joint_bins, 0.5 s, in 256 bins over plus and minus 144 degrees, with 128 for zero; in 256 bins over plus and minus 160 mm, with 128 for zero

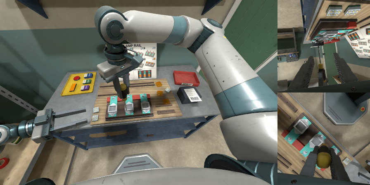R joints 100 12 -76 118 106 -99 -108, 415 32 250, 0 0 -100, -59 80 0, 29. L joints -31 57 24 138 -61 49 -57, 374 239 155, 33 -91 -26, 94 34 -1, 54. Torso joints 632. Base. Camera 131 -6 574, 65 -7 -75, -11 -99 0

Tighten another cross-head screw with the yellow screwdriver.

128 129 124 131 126 131 109 41 128 128 128 128 128 128 128 108 127 128 128 128
